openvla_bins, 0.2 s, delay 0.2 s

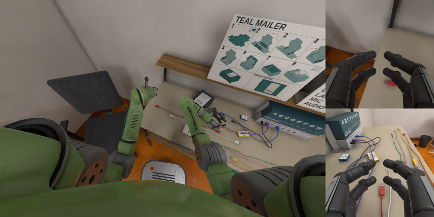R 368 93 677, 88 47 11, -37 80 -48, 13, tips 18 -15 147, 18 14 147, -18 14 146, -18 -15 147. L -83 -125 751, 12 -28 95, 99 12 -8, 13, tips 18 15 146, 18 -14 147, -18 -14 147, -18 14 147. Base. Camera 736, 0 -52 -85

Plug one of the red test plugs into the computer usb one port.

125 137 147 128 126 129 26 128 128 128 128 128 128 128 128 128 128 128 128 128 128 128 128 128 128 26 128 128 128 128 128 128 128 128 128 128 128 128 128 128 128
